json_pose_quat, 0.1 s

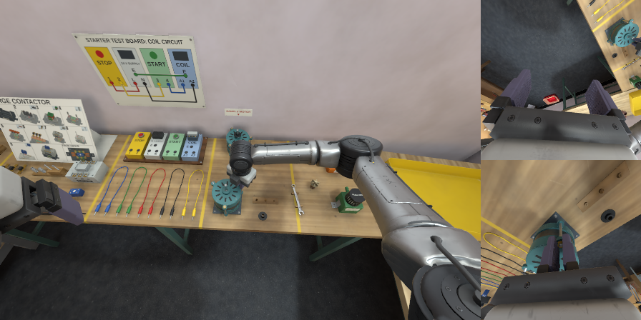R 501 -261 119, -1 0 -100, -96 -29 1, 10. L 448 143 493, 0 0 -100, 0 -100 0, 94. Base. Camera 218 -44 762, 47 -35 -81, -60 -80 0
{"right": {"position": [0.501, -0.261, 0.119], "rotation": [0.002, 0.802, -0.597, -0.002], "gripper": 0.010}, "left": {"position": [0.448, 0.143, 0.493], "rotation": [0.000, 1.000, 0.000, 0.000], "gripper": 0.094}, "base": [0.000, 0.000, 0.000]}

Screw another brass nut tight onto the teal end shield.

{"right": {"rotation": [0.002, 0.654, -0.757, -0.002], "gripper": 0.025}}
